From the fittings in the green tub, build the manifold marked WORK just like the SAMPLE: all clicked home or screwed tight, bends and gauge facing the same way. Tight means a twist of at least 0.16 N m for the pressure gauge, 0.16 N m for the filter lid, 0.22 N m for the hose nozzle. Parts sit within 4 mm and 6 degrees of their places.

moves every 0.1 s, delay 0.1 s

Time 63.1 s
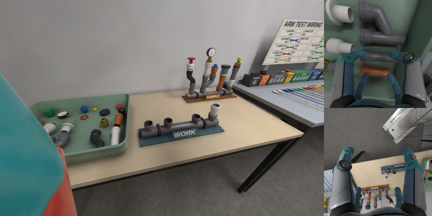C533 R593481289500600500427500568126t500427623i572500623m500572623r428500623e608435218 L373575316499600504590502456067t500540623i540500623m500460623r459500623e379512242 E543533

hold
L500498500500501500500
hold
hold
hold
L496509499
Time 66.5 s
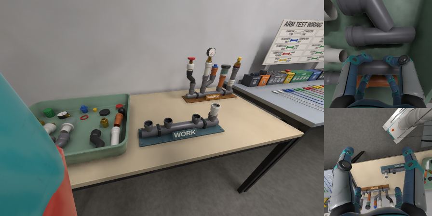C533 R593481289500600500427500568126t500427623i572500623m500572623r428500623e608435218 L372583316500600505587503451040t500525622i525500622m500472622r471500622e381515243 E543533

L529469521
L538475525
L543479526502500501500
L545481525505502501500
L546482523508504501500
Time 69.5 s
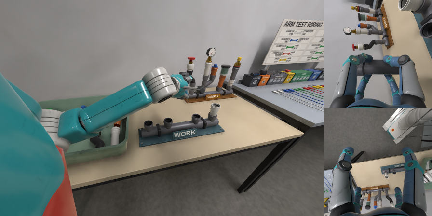C533 R593481289500600500427500568126t500427623i572500623m500572623r428500623e608435218 L529542361545531584556563446040t500525622i525500622m500472622r471500622e437545296 E543533

L552495499515509494500m498532483e531500502
L551496497516508493500m498532483e533499501
L549497495514507494500m498532483
L544498495510506496500m498532483
L536501496505504497500m498532483
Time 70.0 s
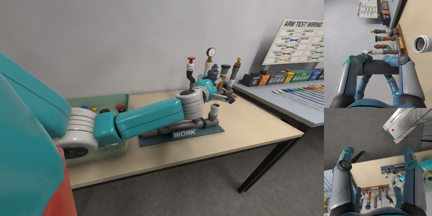C533 R593481289500600500427500568126t500427623i572500623m500572623r428500623e608435218 L557540360558503581557570457040t500525622i525500622m500472622r471500622e455545297 E543533

L525505497t500479490m498532483
L514505497m498532483
L505502498m498532483
Lm498532483
L499498500m498532483
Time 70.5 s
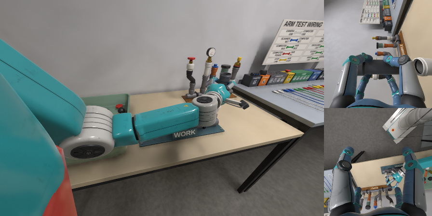C533 R593481289500600500427500568126t500427623i572500623m500572623r428500623e608435218 L567543359560500580557570457040t500525622i525500622m500472622r471500622e465543296 E543533

Lm498532483
Lm498532483
Lm498532483
L500499500501500501500m498532483
L500501500m498532483
L500503499m498532483
L500503499m498532483
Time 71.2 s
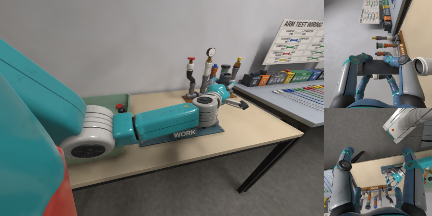C533 R593481289500600500427500568126t500427623i572500623m500572623r428500623e608435218 L567543359560500580556571458040t500525622i525500622m500472622r471500622e465543296 E543533

L500503499m498532483
L500503499m498532483
L500504499501500500500m498532483
L499504500m498532483
L499503500m498532483
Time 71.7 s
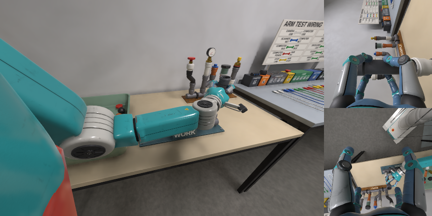C533 R593481289500600500427500568126t500427623i572500623m500572623r428500623e608435218 L567546359560500580556571458040t500525622i525500622m500472622r471500622e466543296 E543533

L499503500m498532483
L500503499m498532483
L500503499m498532483
L499503499m498532483
L499503499m498532483
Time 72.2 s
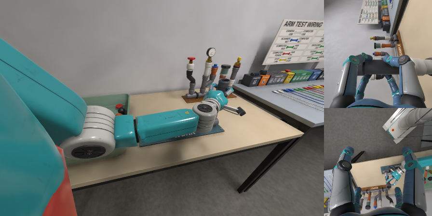C533 R593481289500600500427500568126t500427623i572500623m500572623r428500623e608435218 L567549359560499580556571458040t500525622i525500622m500472622r471500622e466543296 E543533

L499504500m498532483
L500504500m498532483
L500503499m497532483
L499503499m497532482
L499504499m497532482
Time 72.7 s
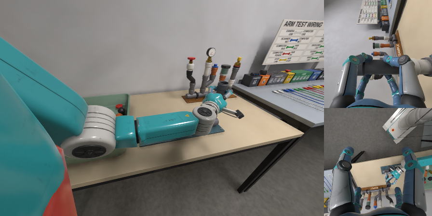C533 R593481289500600500427500568126t500427623i572500623m500572623r428500623e608435218 L567552359560499580556571458040t500525622i525500622m500472622r471500622e466543296 E543533

L499504500m497532482
L500503499m497532483
L499503499m497532483
L499503499m497532483
L499504499m497532483
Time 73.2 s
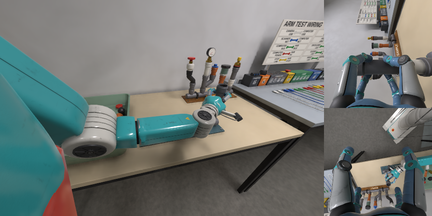C533 R593481289500600500427500568126t500427623i572500623m500572623r428500623e608435218 L567555359560499580556571458040t500525622i525500622m500472622r471500622e467542296 E543533

L500504499m497532483
L500504499m497532483
L499503499m497532482
L499502499m497532482
L499502499m497532482
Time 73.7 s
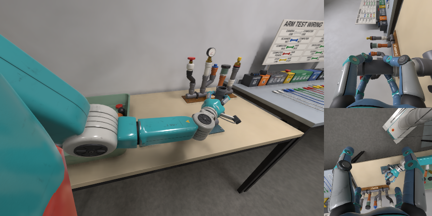C533 R593481289500600500427500568126t500427623i572500623m500572623r428500623e608435218 L567557359560499580556571458040t500525622i525500622m500472622r472500622e467542296 E543533

L499503499m497532482
L499504499m497532482
L499505499m497532482
L499506499m497532482
L499508499m497532482
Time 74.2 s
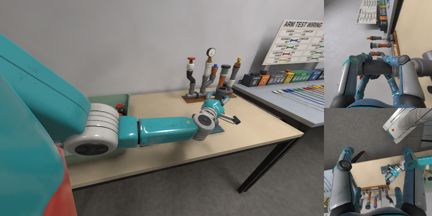C533 R593481289500600500427500568126t500427623i572500623m500572623r428500623e608435218 L568558359560498580557571459040t500525622i525500622m500472622r472500622e468542297 E543533

L499509499499500501500m497532482
L499510499m497532482
L499512499t500478489i469500483m500532484
L499513499
R501500501 L500499500499500501500
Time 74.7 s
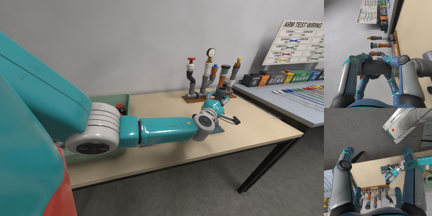C533 R593481289500600500427500568126t500427623i572500623m500572623r428500623e609435219 L568558360560497580557571459040t500525622i525500622m500472622r472500622e469542297 E543533

hold
R501499501
hold
hold
hold
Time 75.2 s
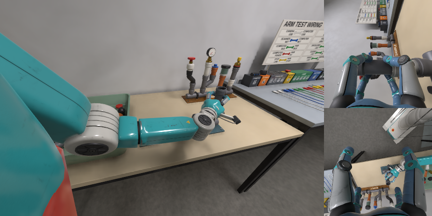C533 R593481289500600500427500568126t500427623i572500623m500572623r428500623e608435218 L568558359560498580557571459040t500525622i525500622m500471622r472500622e468542297 E543533

L499499498500500501500
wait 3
Lt500488495i483500493m500518493r517500493
Lt500499500i499500500m500501500r501500500
L499499498t500501500i501500500m500499500r499500500
L499499498t500502500i502500500m500498500r498500500
L499499498t500503500i503500500m500497500r497500500
L497499495t500509500i509500500m500493500r492500500
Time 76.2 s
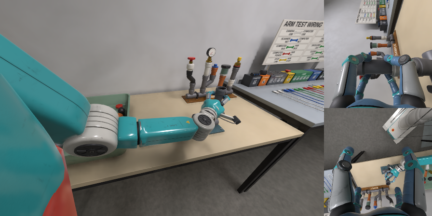C533 R593481289500600500427500568126t500427623i572500623m500572623r428500623e608435218 L567558359560499580557571458046t500527622i528500623m500468623r469500622e467542296 E543533

L490498486t500514500i514500500m500488500r487500500
L481499478499500500500t500512500i511500500m500488500r486500500
L469499480497498500500t500506500i506500500m500493500
L458499489495495500500m500500501r500500501
L451499496491492500500m500503500
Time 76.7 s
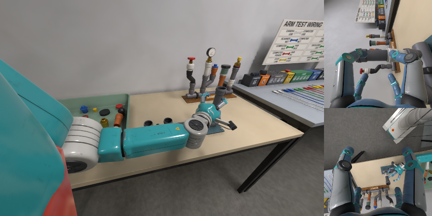C533 R593481289500600500427500568126t500427623i572500623m500572623r428500623e608435218 L554559351557503582558569457072t500541623i540500623m500456623r455500623e455547288 E543533

L448499500488489500500r504500500
L447500500487487500500t500499501e471505477
L447500500487486500500e473503480
L446500501487487499500
L445500500488487499500
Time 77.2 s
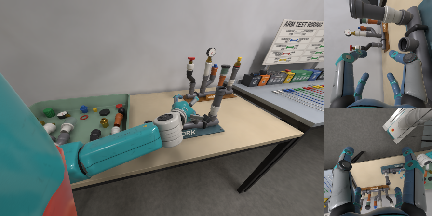C533 R593481289500600500427500568126t500427623i572500623m500572623r428500623e608435218 L525560352538524589568558455068t500540624i540500623m500459623r459500623e438550275 E543533

L445500499489486499500
L446501499489486499500e478497481
L447501498489487498500e477496483
L446501497489487498500e478495482
L446501496490486498500e479494482
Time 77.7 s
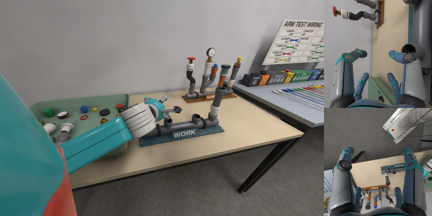C533 R593481289500600500427500568126t500427623i572500623m500572623r428500623e608435218 L495562351517542589579548462068t500540624i540500623m500459623r459500623e426548265 E543533

L446501496490486498500
L446501495490487498500
L446501495490487497500
L446501494490486497500e481491484
L446501492490486497500e481490486
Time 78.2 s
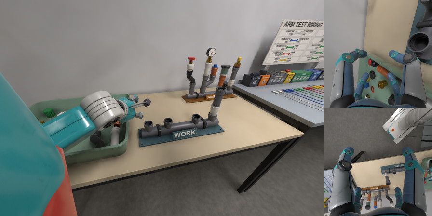C533 R593482289500600500427500568126t500427623i572500623m500572623r428500623e608435218 L468564348500557582589538474068t500540624i540500623m500459623r459500623e417545257 E543533

L446501492490486496500e481490485
L446501491491486496500e482489485
L447502490491486496500e482487486
L447502490490486495500e482486487
L447502489490486495500e482486488
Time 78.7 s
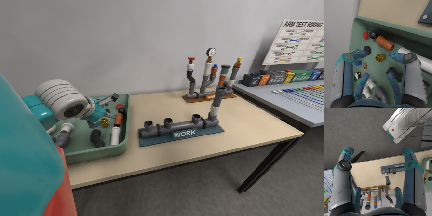C533 R593482289500600500427500568126t500427623i572500623m500572623r428500623e608435218 L439566343485571569596528492068t500540624i540500623m500459623r459500623e406539249 E543533

L447501488491486495500e481485488
L447501487491486494500
L447502486490487494500
L447503485490487493500
L447503484490486493500e483482491
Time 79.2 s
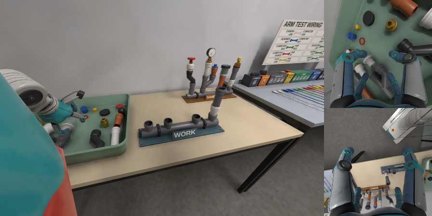C533 R593482289500600500427500568126t500427623i572500623m500572623r428500623e608435218 L410567335479584550598517512068t500540624i540500623m500459623r459500623e397530242 E543533

L448503482490486492500e482481493
L448503482490486492500
L449503481489486492500
L451503480489487491500
L453504480490487490500
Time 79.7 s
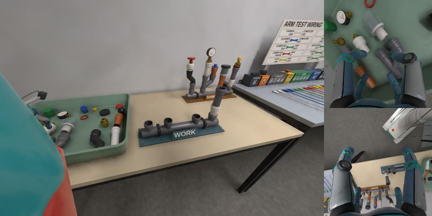C533 R593481289500600500427500568126t500427623i572500623m500572623r428500623e608435218 L382570325482595527593507535068t500540624i540500623m500459623r459500623e388521238 E543533

L455505480489487490500
L459505481489488490500
L463505482490489490500
L471506484493492493500
L480507487496499497500
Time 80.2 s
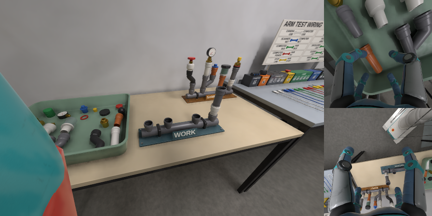C533 R593481289500600500427500568126t500427623i572500623m500572623r428500623e608435218 L361573314498600507584498555068t500540624i540500623m500459623r459500623e382515241 E543533

L489504493498517500500
L496501498499535502500e494490500
L499499500500544502500e496494500
L500498500500546502500e501501500
L500498500500546502500
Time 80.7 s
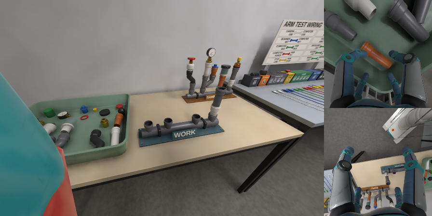C533 R593482289500600500427500568126t500427623i572500623m500572623r428500623e608435218 L357575311499600504600501499068t500540624i540500623m500459623r459500623e380512241 E543533

L501499500499543502500e500501500
L500499499499531502500
L501499500500518501500
L499498500500509500500
hold
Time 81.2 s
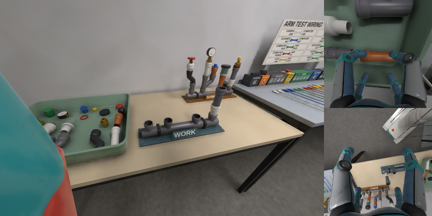C533 R593481289500600500427500568126t500427623i572500623m500572623r428500623e608435218 L357575312499600504587503451068t500540624i540500623m500459623r459500623e379511242 E543533

L500499500500501500500
hold
hold
L497509499
L494520499500501500500
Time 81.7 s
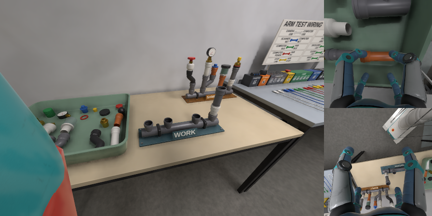C533 R593481289500600500427500568126t500427623i572500623m500572623r428500623e608435218 L356577311499600504587503451068t500540624i540500623m500459623r459500623e379511242 E543533

L495526500
L496526500
L499523500
L499516500
L500508500
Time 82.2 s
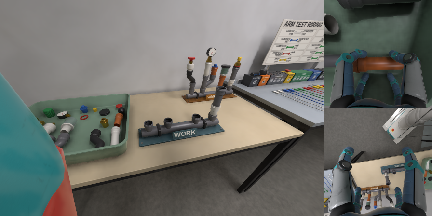C533 R593481289500600500427500568126t500427623i572500623m500572623r428500623e608435218 L355589312499600504586503450068t500540624i540500623m500459623r459500623e381516245 E543533

L500502499
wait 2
Lt500495499i496500500m500504500r504500500
Li495500500m500505500r505500500
Lt500495500m500505500
Lt500495500i495500500m500505500r505500500
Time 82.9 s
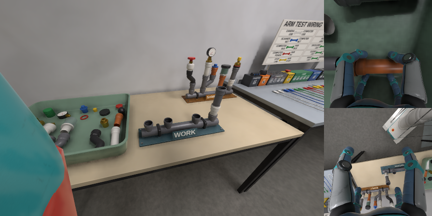C533 R593481289500600500427500568126t500427623i572500623m500572623r428500623e608435218 L355591311499600504586503450062t500537623i538500623m500462623r462500623e382517245 E543533

Lt500496500i495500500m500505500r504500500
Lt500495500m500505500r504500500
Lt500495500i496500500m500505500r504500500
Lt500495500i496500500m500505500r504500500
Lt500495500i496500500m500505500r504500500
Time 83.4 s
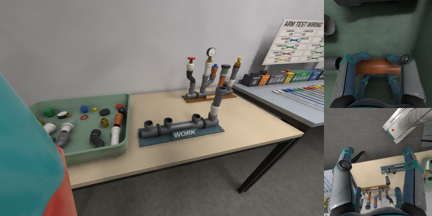C533 R593481289500600500427500568126t500427623i572500623m500572623r428500623e608435218 L355591311499600504586503450048t500530623i532500623m500468623r467500623e382517245 E543533

Lt500501500i496500500m500502500r499500500
Lt500499500i499500500r501500500
Lt500489496i486500495m500515494r515500495
Lt500479491i474500488m500528487r528500488
Lt500475487i466500482m500535481r534500482
Li468500483m500533482
L500497500r532500483
L500485500
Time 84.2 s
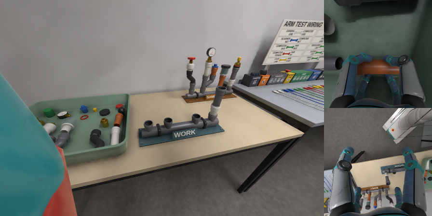C533 R593481289500600500427500568126t500427623i572500623m500572623r428500623e608435218 L355591311499600504586503450039t500525622i526500622m500473622r472500622e382517245 E543533

L501471501
L511467507
L523469514e498497501
L533475520
L540481523
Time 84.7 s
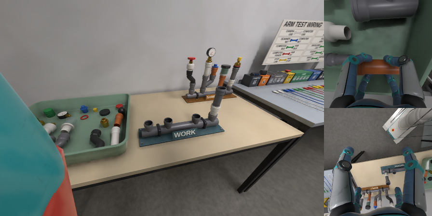C533 R593481289500600500427500568126t500427623i572500623m500572623r428500623e608435218 L360579315499600504586503450039t500525622i526500622m500473622r472500622e380513244 E543533

L544484524
L546485523
L546486522
L546487521
L546487520
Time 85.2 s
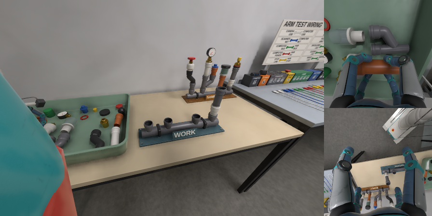C533 R593481289500600500427500568126t500427623i572500623m500572623r428500623e608435218 L386570328499600504586503450039t500525622i526500622m500473622r472500622e381519256 E543533

L547487519501500500500
L548488518506501500500
L548489516510502500500
L549489515513503500500
L549489514515503500500
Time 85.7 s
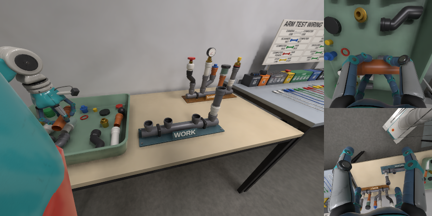C533 R593481289500600500427500568126t500427623i572500623m500572623r428500623e608435218 L409565338498599512586508449039t500525622i526500622m500473622r472500622e386525265 E543533

L549489514517503500500
L550490513517504501500
L550491512518505501500
L550491511518505501500
L550491509518505501500e521514509
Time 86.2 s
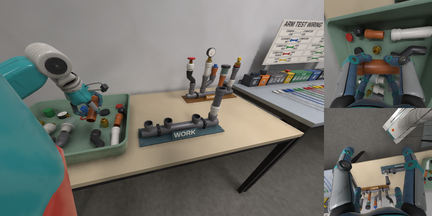C533 R593481289500600500427500568126t500427623i572500623m500572623r428500623e608435218 L436560346498591541582525448039t500525622i526500622m500473622r472500622e396534269 E543533

L550491509518505501500e522513510
L550492508517505501500e525513508
L550493508517506501500e526513508
L550494507518506501500e526512507
L550494506517506501500e526511507
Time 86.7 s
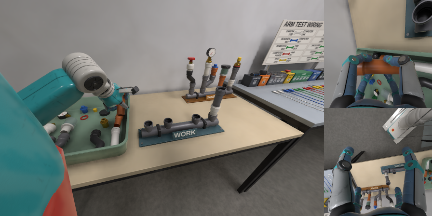C533 R593482289500600500427500568126t500427623i572500623m500572623r428500623e608435218 L464556352502573568576544452039t500525622i526500622m500473622r472500622e409542274 E543533

L550494505517507501500e527509507
L551494504517507500500e527508508
L551494503516507500500e527507509
L551495503516508500500e527506510
L551496502515508500500e526504510
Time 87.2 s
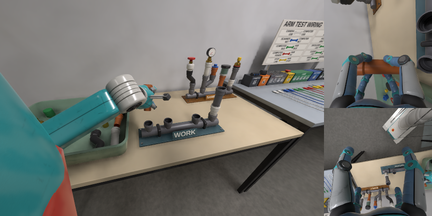C533 R593482289500600500427500568126t500427623i572500623m500572623r428500623e608435218 L494553356511546588569560460039t500525622i526500622m500473622r472500622e427548280 E543533

L550496500515508500500e526503511
L550497499514509499500
L551498499513510499500
L551499498513510498500
L549500497512510497500e526498513
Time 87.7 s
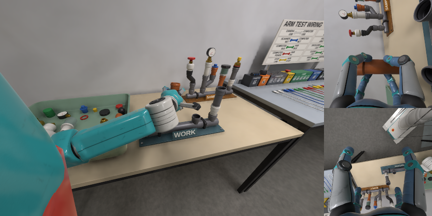C533 R593481289500600500427500568126t500427623i572500623m500572623r428500623e608435218 L520552356525524594564569466039t500525622i526500622m500473622r472500622e438549284 E543533

L543501496510510497500e522496514
L537502495509510496500e518496513
L527506496507509496500
L517508497505507496500
L508505498503505497500
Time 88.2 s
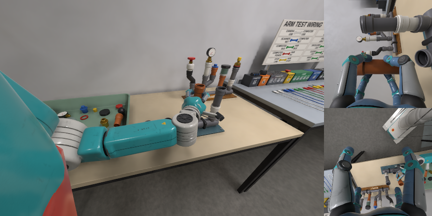C533 R593482289500600500427500568126t500427623i572500623m500572623r428500623e608435218 L543553354542504591563571468039t500525622i526500622m500473622r472500622e449547291 E543533

L502501499
hold
Lm499532483
hold
hold
